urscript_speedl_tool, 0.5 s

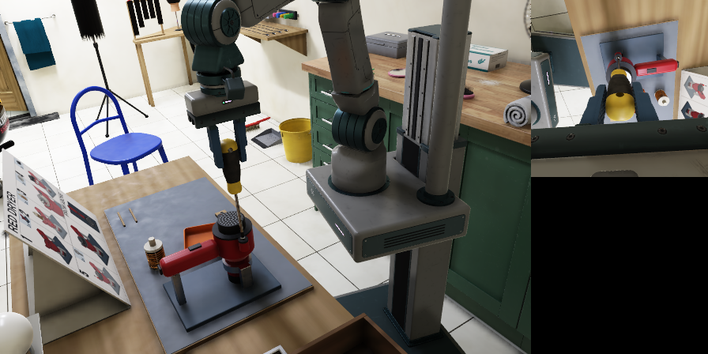R -91 320 671, -1 100 0, -90 -1 -43, 32. Base. Camera 647, -4 48 88, 100 9 0

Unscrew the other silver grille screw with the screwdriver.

speedl(in_tool([0.005, 0.000, 0.000, 0.00, 0.00, -2.24]), a=5)
rq_move(202)
set_base([0.000, 0.000, 0.000])
